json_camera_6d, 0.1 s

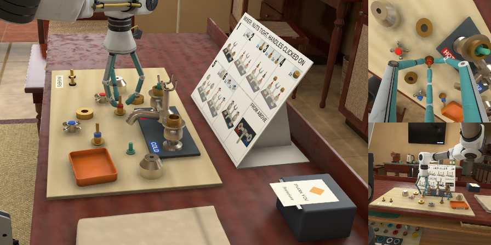R -176 -61 1357, -5 89 45, 49 42 -77, 28, tips 0 -20 199, 18 10 199, -18 10 200. Base. Camera 626, 6 -89 -45
{"arm": {"position": [-0.176, -0.061, 1.357], "rotation": [0.873, -0.180, 0.454, 0.485, 0.421, -0.766], "gripper": 0.028, "thumb": [0.000, -0.020, 0.199], "index": [0.018, 0.010, 0.199], "middle": [-0.018, 0.010, 0.200]}, "base": [0.000, 0.000, 0.000]}

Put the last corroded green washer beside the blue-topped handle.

{"arm": {"position": [-0.162, -0.099, 1.336], "rotation": [0.873, -0.179, 0.454, 0.485, 0.421, -0.767], "gripper": 0.022, "thumb": [0.000, -0.017, 0.199], "index": [0.015, 0.009, 0.199], "middle": [-0.014, 0.008, 0.199]}, "base": [0.000, 0.000, 0.000]}
